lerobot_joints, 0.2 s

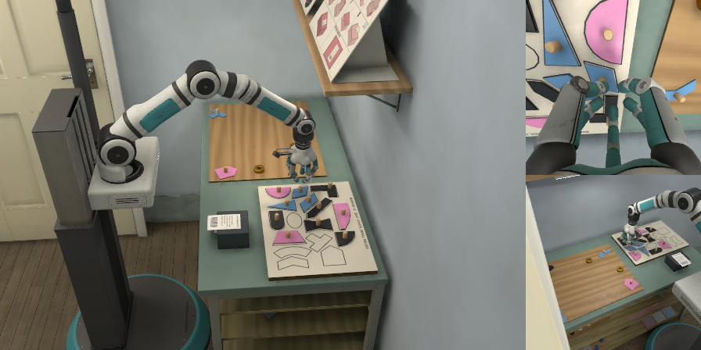R joints -11 50 77 6 51 -32, 694 142 87, 1 8 -100, 77 63 6, 33, tips 0 -24 147, 23 -8 147, 14 20 146, -14 19 147, -23 -8 147. Torso joints 673. Base. Camera 432 -1518 1353, 5 80 -60, 100 -7 -1
{"j1.pos": -10.9, "j2.pos": 50.5, "j3.pos": 77.0, "j4.pos": 5.5, "j5.pos": 51.2, "j6.pos": -31.8, "grip.pos": 21, "thumb_x.pos": 0.0, "thumb_y.pos": -24.5, "thumb_z.pos": 146.8, "index_x.pos": 23.4, "index_y.pos": -7.9, "index_z.pos": 146.6, "middle_x.pos": 14.4, "middle_y.pos": 20.0, "middle_z.pos": 146.3, "ring_x.pos": -14.4, "ring_y.pos": 19.3, "ring_z.pos": 146.8, "little_x.pos": -23.3, "little_y.pos": -7.5, "little_z.pos": 146.9, "t1.pos": 672.8, "forward.pos": 0.0, "left.pos": 0.0, "turn_left.pos": 0.0}

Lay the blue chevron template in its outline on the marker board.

{"j1.pos": -14.1, "j2.pos": 53.1, "j3.pos": 71.9, "j4.pos": 4.0, "j5.pos": 53.9, "j6.pos": -29.6, "grip.pos": 21, "thumb_x.pos": 0.0, "thumb_y.pos": -24.5, "thumb_z.pos": 146.8, "index_x.pos": 24.4, "index_y.pos": -8.4, "index_z.pos": 146.3, "middle_x.pos": 14.4, "middle_y.pos": 20.4, "middle_z.pos": 146.3, "ring_x.pos": -14.5, "ring_y.pos": 19.4, "ring_z.pos": 146.8, "little_x.pos": -23.2, "little_y.pos": -7.6, "little_z.pos": 146.9, "t1.pos": 672.8, "forward.pos": 0.0, "left.pos": 0.0, "turn_left.pos": 0.0}
